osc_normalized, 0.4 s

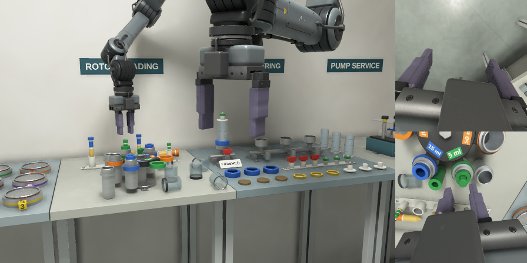R 231 -389 174, 0 0 -100, 99 -16 0, 29. L 505 294 301, 0 0 -100, 0 -100 0, 94. Base. Camera 957 655 394, -71 -68 -18, -69 72 0

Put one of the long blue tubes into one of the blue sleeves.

[-0.114, -0.094, 0.030, -0.004, -0.002, 0.462, 0.17, 0.000, 0.000, 0.000, 0.000, 0.000, 0.000, -1.00, 0.000, 0.000, 0.000]
